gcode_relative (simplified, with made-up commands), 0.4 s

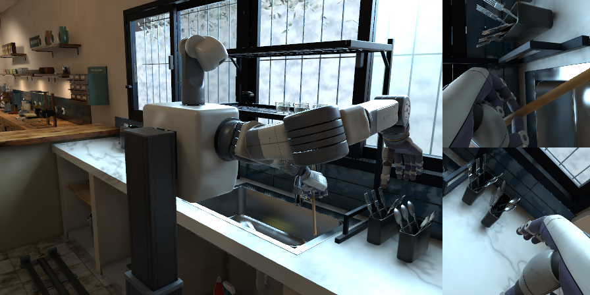R 339 -499 353, 0 0 -100, 100 0 0, 96, tips 15 -12 123, 21 106 124, 4 106 125, -13 107 122, -28 104 102. L 552 -127 152, 46 41 -79, -66 75 0, 2, tips 17 -32 106, 19 -53 108, 7 -45 63, -10 -43 56, -22 -42 51. Base. Camera -612 -853 630, 66 72 -21, 74 -67 0

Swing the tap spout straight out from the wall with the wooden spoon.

T2 G91 G1 X0.0 Y0.0 Z0.0 A0.0 B0.0 C0.0 S0.0
M100 (base) -1.9 -59.2 0.1
